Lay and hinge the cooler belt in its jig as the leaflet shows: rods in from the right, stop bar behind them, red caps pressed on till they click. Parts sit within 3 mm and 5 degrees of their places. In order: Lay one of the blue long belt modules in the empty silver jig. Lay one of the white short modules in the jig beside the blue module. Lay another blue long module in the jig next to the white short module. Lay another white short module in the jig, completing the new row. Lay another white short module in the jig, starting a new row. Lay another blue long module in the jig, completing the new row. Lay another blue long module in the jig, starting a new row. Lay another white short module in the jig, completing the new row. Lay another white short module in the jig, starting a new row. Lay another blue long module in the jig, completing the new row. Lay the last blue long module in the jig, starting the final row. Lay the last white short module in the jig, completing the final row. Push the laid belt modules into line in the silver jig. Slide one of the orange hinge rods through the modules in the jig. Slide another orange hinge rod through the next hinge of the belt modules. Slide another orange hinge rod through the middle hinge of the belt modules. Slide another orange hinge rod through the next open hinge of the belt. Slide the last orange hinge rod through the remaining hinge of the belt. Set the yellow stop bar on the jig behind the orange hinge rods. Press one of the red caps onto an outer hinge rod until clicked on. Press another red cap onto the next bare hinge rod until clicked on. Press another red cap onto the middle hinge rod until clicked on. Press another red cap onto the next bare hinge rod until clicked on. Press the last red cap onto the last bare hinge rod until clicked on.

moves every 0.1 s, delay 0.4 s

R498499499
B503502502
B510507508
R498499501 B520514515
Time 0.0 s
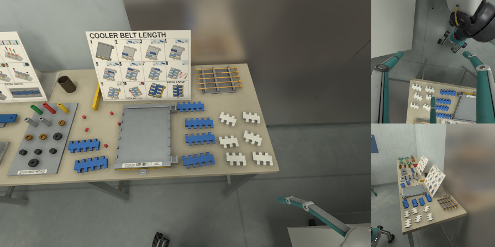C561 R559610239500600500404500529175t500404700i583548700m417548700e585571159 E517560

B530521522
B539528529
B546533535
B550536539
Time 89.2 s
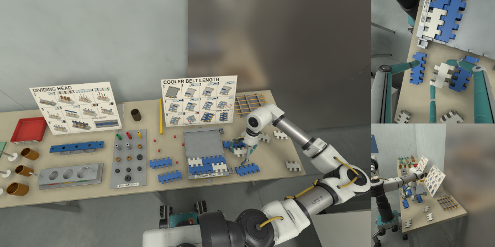C560 R569734332497597478514522597084t500452700i543524700m457524700e633662288 E494560

R467503498
R481505498i489499499m511499499
R491505499
hold
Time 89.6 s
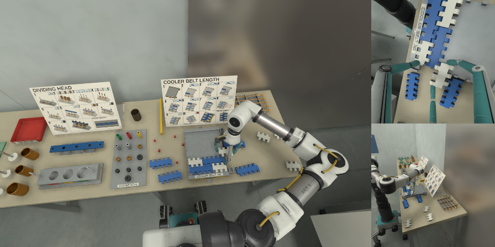C561 R548733332497597478515523596084t500452700i543524700m457524700e624664302 E494560

Rm511498499
Rm512498499
R499499499i488498499
hold
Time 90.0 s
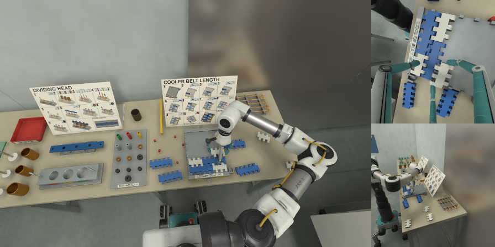C561 R542734332497597478515523596084t500452700i542524700m457524700e621665305 E494560

hold
R499499499501500501500m513498499
R500500498
Ri487498499
R500501498501500501500i487498498
R499501499
R499502499m514498498
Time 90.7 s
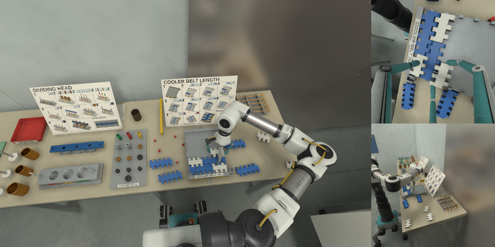C561 R542735332496597478515522596084t500452700i542524700m457524700e622665305 E494560

R499502499
R498502499
Ri486498499m514498499
R498501499
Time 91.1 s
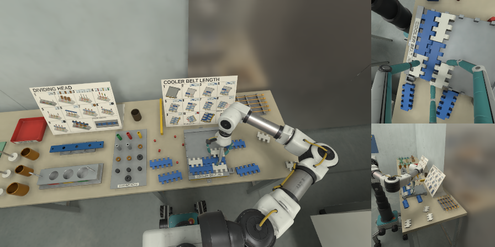C561 R542735332495598479514522597084t500452700i542524699m457524700e622665304 E494560

R498502499
R498503499m515498499
R499505499i485498499
R500505499
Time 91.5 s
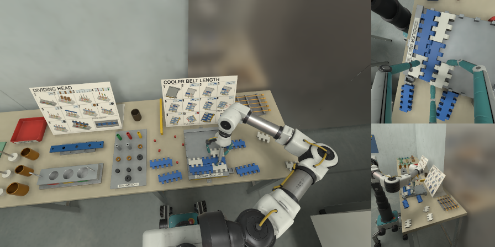C561 R542736332495598479514522597084t500452700i543524699m458524699e622666304 E494560

R500505499
R500503499t500497500i487499499m512500499
R499501498t500494500i491501499m509502499
R499499497m508502499
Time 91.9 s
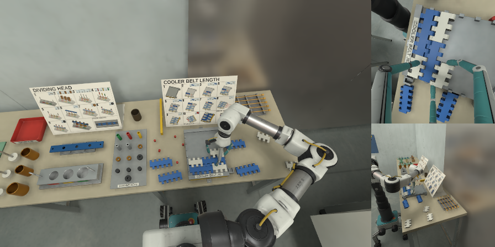C561 R541738332495598479514522597084t500452700i543524699m458524699e622666304 E494560

R499499496i492501500
R499498496i493500500m507501500
Rt500497500i496501500m504502500
Ri497501500m503502500
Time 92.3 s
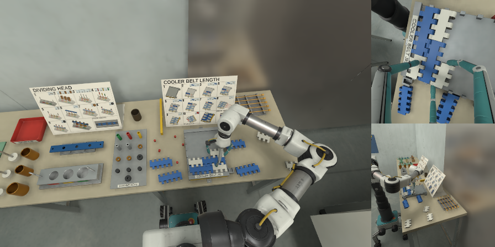C561 R542739332495598479514522597088t500448700i543526699m457525699e622667304 E494560

Ri498501500m502501500
Ri499500500m501500500
Ri499500500m499500500
Ri501500500
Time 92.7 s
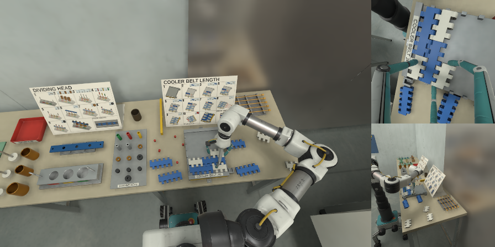C561 R542739331495598479514522597092t500445700i543528699m457528699e623667304 E494560

Rm498500500
Ri502500500m498500500
Ri503500500m497500500
Ri504500500m497500500
hold
Rm498500500
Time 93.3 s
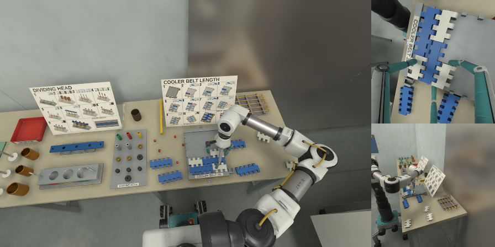C561 R542739331495598479514522597096t500444700i545528700m454529699e623667304 E494560

R499497499
R499493499
R498490499
R499489499
R496489498500499499500
R490487497500498499500
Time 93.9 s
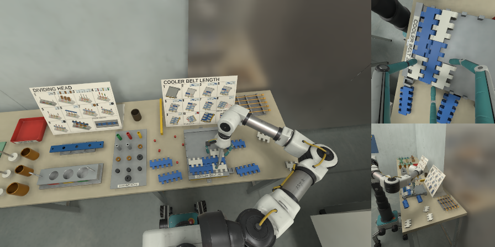C561 R542739331495598479514522597100t500444700i548528700m451528699e623666304 E494560

R478487495501495500500t500494500i505503500m495503500
R463488493501491500500t500489500i510505500m490505500
R450492491501487500500t500485500i513507500m487507500e465500536
R439495490501485499500
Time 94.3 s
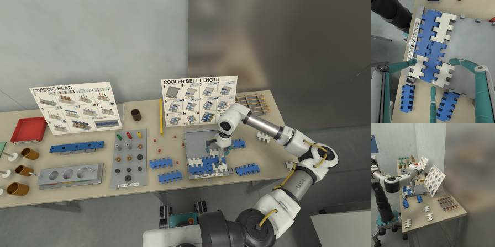C561 R541736331496598479514521597100t500444700i548528700m451528699e622666305 E494560

R434497489501483499500
R431498488501483500500
R431499487501483500500
R431499487501483500500
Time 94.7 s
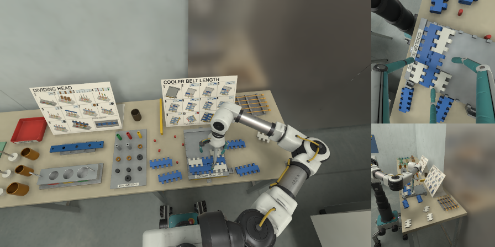C560 R529732329498598480504521598126t500430700i560534700m440534700e611666316 E494560

R431499487501482500500
R431499487500482500500e430500527
R431500487500483500500
R433500488500483500500
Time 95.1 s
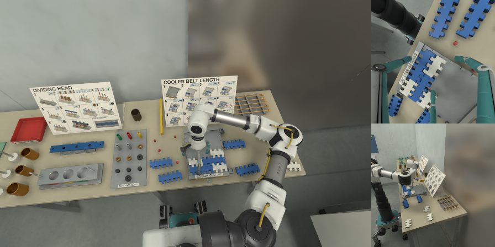C561 R508732326503598480485520597131t500428700i562536700m438536700e590667330 E494560

R440502489500485500500
R450505491500488500500
R465508493500491500500
R480509495
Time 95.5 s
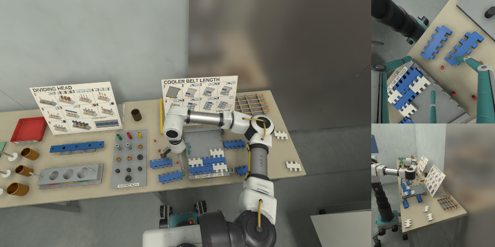C561 R486732322507598481466520592131t500428700i562536700m438536700e565667339 E494560

R491507497
R497504498
hold
hold
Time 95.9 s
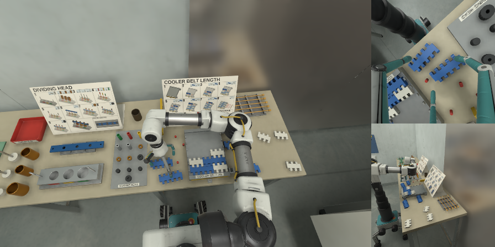C561 R471734319511598482453521586131t500428700i562536700m438536700e551668340 E494560

hold
R499505499
R499510499
R499517499
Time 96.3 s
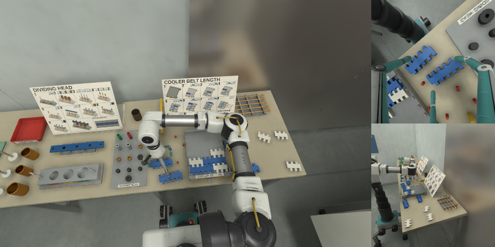C561 R470736319510598482452521585131t500428700i562536700m438536700e550669340 E494560

R499520499500500501500
R500519499
R500515499
R499508499
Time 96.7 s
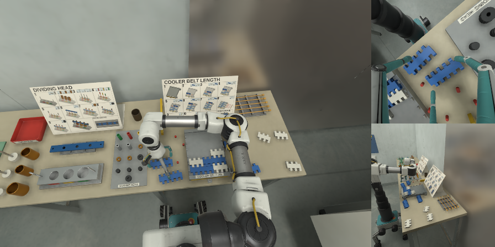C561 R470739319510598482452520586131t500428700i562536700m438536700e551670340 E494560

hold
hold
Rt500502500i498499500m502499500
Rt500504500i496498500m504498500
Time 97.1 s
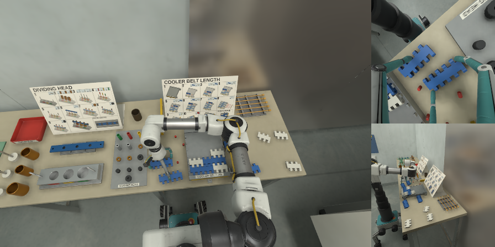C561 R470744319509598482452520586131t500428700i562536700m438536700e551673339 E494560

Rm504498500
Rt500504500i496498500m504498500
Rt500504500i497498500m504498500
Rt500499500i499500500m501500500
Rt500503500i494497501m506497501
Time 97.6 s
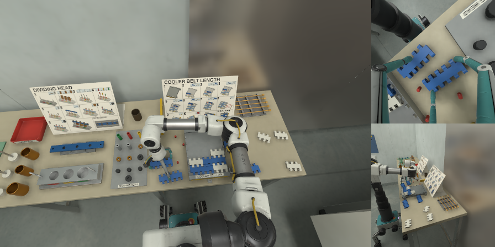C561 R470744319509598482452520586123t500432700i559534700m441534699e551674339 E494560

Rt500505500i490495501m510495501
Rt500506500
Rt500505500i490495500m510495500
Rt500498500i498501500m502501500
Ri498502500
Ri497503500m502503500
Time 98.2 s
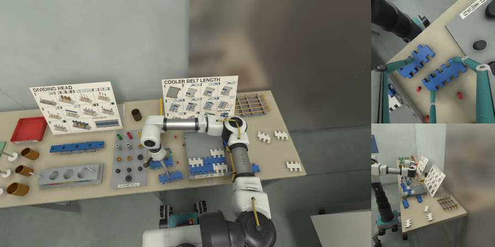C561 R470744319509598482452520586115t500438700i557531700m443531700e551674339 E494560

Ri497502499m503502499
Ri496501499m504501499
hold
Ri495500500m505499500
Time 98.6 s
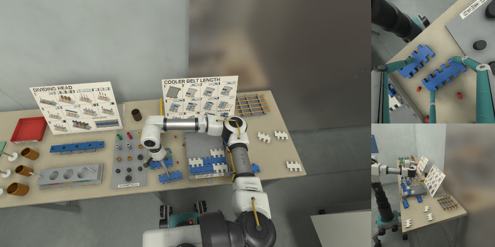C561 R470744319509598482452520586118t500436700i558532700m442532700e551674339 E494560

R500497499
R500494499i495499501m505498501
R503489501i494498501m506498501
R510483503
R522478507m506498501
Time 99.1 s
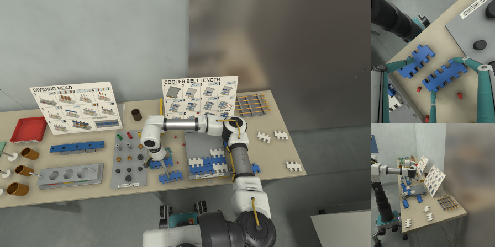C561 R470744319509598482452520586119t500436700i557534699m442534699e551674339 E494560

R537476512501501500500m507498501
R549477517501502500500i493498501
R558479520500503500500m507498501
R563483522500503499500i492497500m507498500
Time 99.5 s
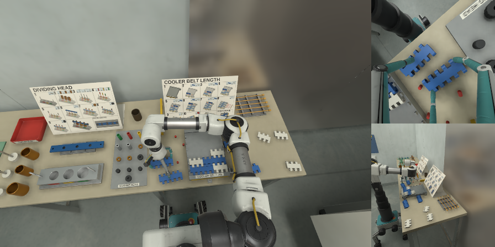C561 R472741320509598482452520586118t500436700i557533699m443533699e555671340 E494560

R565487523500503499500m508498500
R565491523500503499500m508498500
R564495522i492498500
R558500520500502500500m509498500
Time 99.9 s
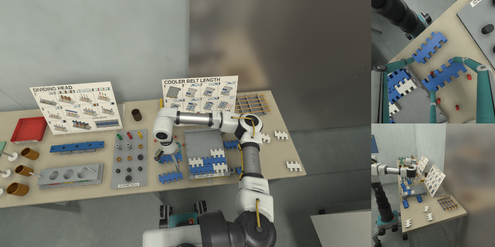C561 R488734326508598483454519587118t500436700i557533700m443533700e573667337 E494560

R548504516500502500500i491499500
R533507511
R518507507m509498500
R507505503i490499501
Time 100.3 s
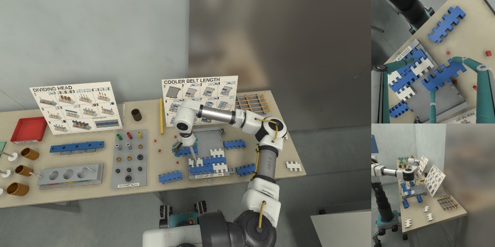C561 R509731334508598482457519588117t500436700i557532699m443532700e592665330 E494560

R502503501
Rm510498501
Ri489499500m510498500
hold
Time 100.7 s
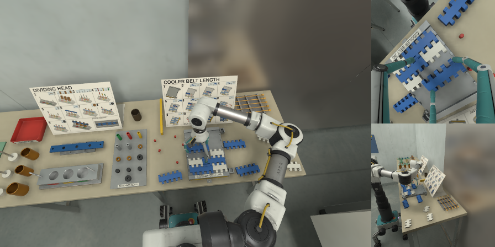C561 R520734338507598482458519589117t500436700i557532699m443532699e599666325 E494560

hold
R499500498502500501500i489498500m511498500
R500501497504501501500e508497495
R500502497
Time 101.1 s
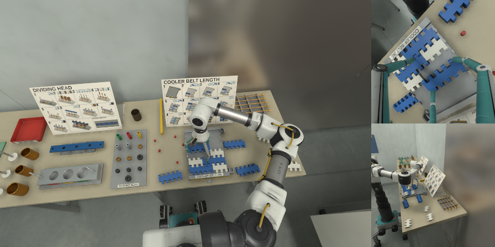C561 R520734338508598482458519589117t500436700i557532700m443532699e599666325 E494560

Ri488498501
R499502499m512498501
R499503500
R500504499i488498500
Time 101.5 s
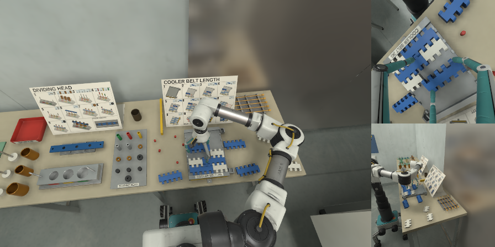C561 R520735338507599484458517589117t500436700i557532699m443532699e601665324 E494560

R501503499
R501503499i487498500m513498501
R500503499m513498500
R499504499m513498500
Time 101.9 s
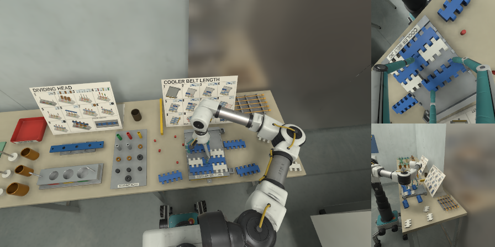C561 R520736338507599486459516590117t500436700i557532700m443532700e601666324 E494560

R499505499
R499505499
R499503498t500496500i489500500m509500500
Rt500494500i492501501m507501501
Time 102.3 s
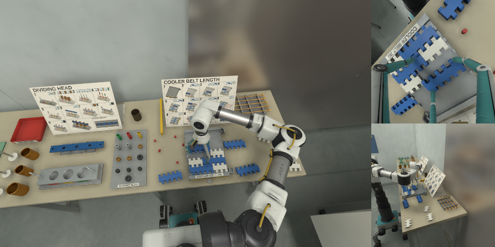C561 R521738338507599486459516590117t500436700i557532700m444532700e601666324 E494560

R499500497t500497499i491500500m508501500
Rt500495500i496503501m504503501
Rt500496500i497502501m503502501
Ri499502501m502502501
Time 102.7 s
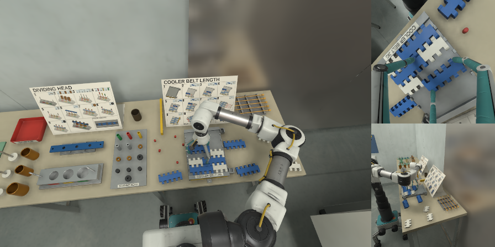C561 R521739338507599485459516590119t500434700i557533700m443533700e601667324 E494560

Ri499502500m501501500
Ri500502500m501501500
Ri501501500m499500500
Ri502501500m499500500
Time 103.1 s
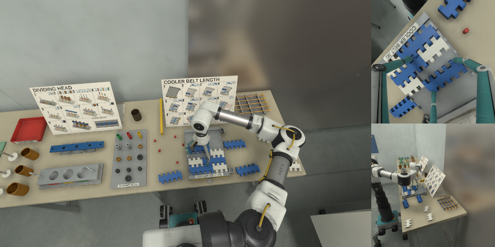C561 R521739338506599486459516590126t500428700i557535700m442536700e601667324 E494560

Ri503500500m498500500
Ri504500500m497500500
Ri503499499m496500499
hold
hold
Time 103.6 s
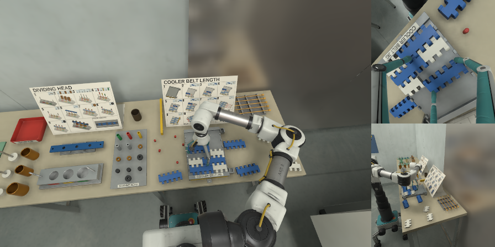C561 R521740337506599486459516590130t500428700i561537700m440537700e601667324 E494560

R499495499i501500500
R499491499
R499488499
R499488500500501500500t500502500i497498500m503498500
R497490505500505500500t500508500i492496500m508495500
R494491511499509500500t500512500i489494500m511493500
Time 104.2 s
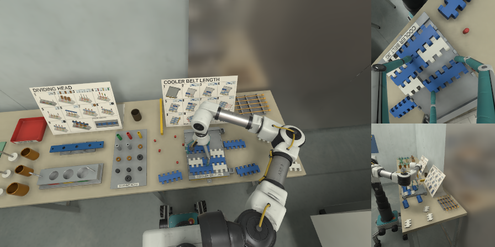C561 R521739337507599486459516590132t500428700i562536699m437537699e601667324 E494560

R491494517499515500500t500505500i499500500m501499500
R490497521498518499500t500505500i493496500m507496500
R490499522498520499500t500502500i498498500m503499500
R490501521498518499500m504498500
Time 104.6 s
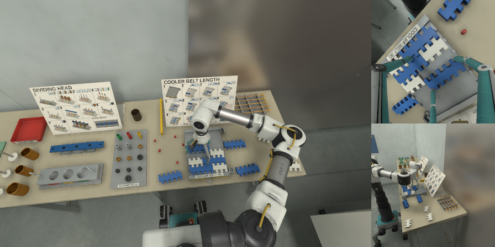C561 R520736339506599485461516591121t500433700i558533699m442533699e601666325 E494560

R492505515499514499500t500508500i492495500m509495500
R495509508500509500500t500502500i497499500m503498500
R497511502i500501500m499500500
R499510499
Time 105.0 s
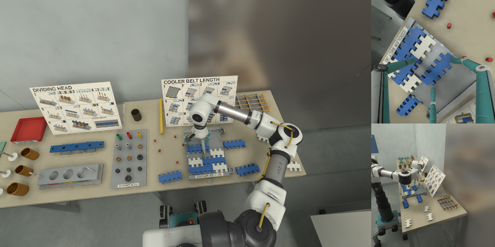C561 R517735345503598482480519596107t500439700i552530699m449530699e597666327 E494560

hold
Ri501500500
hold
hold
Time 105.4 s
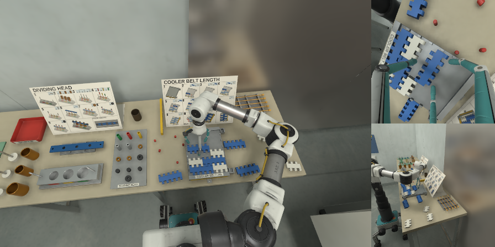C561 R516738348502598481490519598101t500442700i549529700m451528699e596668327 E494560

R499499498
R499499496
R500500494
R500500493
R500499492
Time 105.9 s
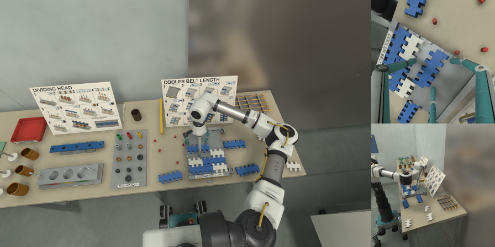C561 R516739348502598481490519598103t500442700i550529699m450529699e596668327 E494560

R500499492500499500500
R500499491
R500499491
R500499492500499499500
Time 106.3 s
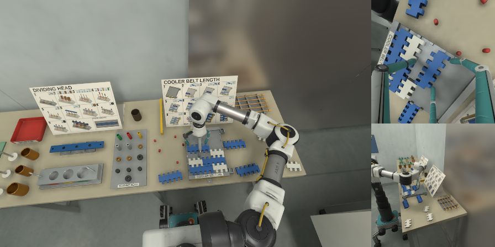C561 R516739346501598481490519598104t500442700i550529699m450529699e597669326 E494560

R500499492
R500499492
R500499492
R500499492
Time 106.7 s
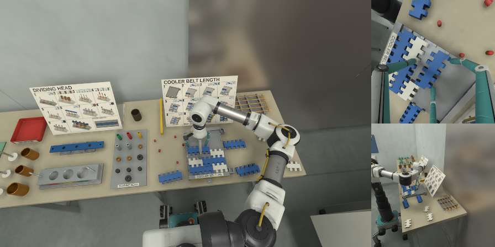C561 R516739344502598481489519598104t500442700i550529699m450529699e598669326 E494560

hold
R499499495500501500500
R499499495
R499499494
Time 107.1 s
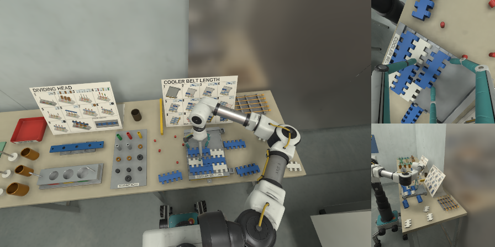C561 R517739342502598481489519598104t500442700i550529699m450529699e598669326 E494560

R499499493500501500500
R499499492
R500499491
R500499491
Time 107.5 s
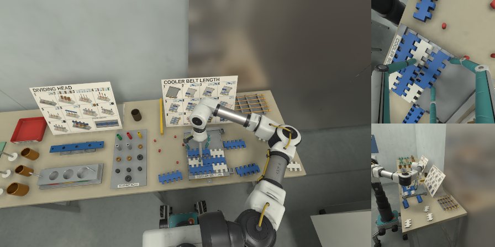C561 R517739340502598481490519598104t500442700i550529699m450529699e599669325 E494560

R500499491
R499499500i500496500m499494501
Ri500495500m499492501
Ri500494500m500491501
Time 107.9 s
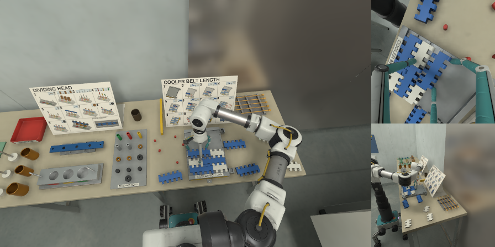C561 R517739338502598482490518598107t500442700i551532699m449534699e600669324 E494560

Ri500495500m500492500
Rm500493500
Ri500496500m500493500
hold
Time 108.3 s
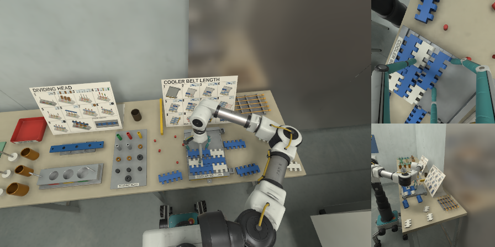C561 R517739339502598481490519598106t500442700i551531699m449532700e599669325 E494560

R498499498m500493500
R498499499
R498499500m500493500
R499499500m500493500
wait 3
